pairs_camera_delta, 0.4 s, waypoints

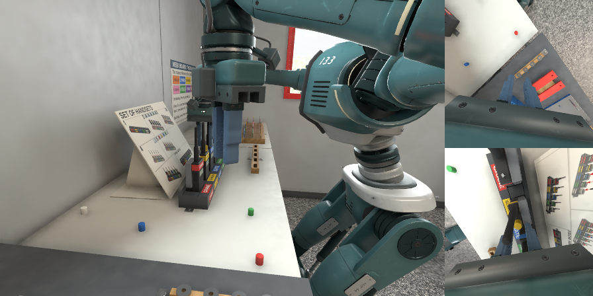R -56 -18 811, -1 97 26, -99 -6 16, 26. L 5 6 347, -2 97 26, 44 24 -86, 22. Base. Camera 346, 2 -97 -26

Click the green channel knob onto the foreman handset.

R: position x=+34 y=-61 z=-9 rotation rx=-0.1 ry=-0.5 rz=+0.0 | L: position x=+0 y=+0 z=+0 | base forward=+0 left=+0 turn_left=+0.0
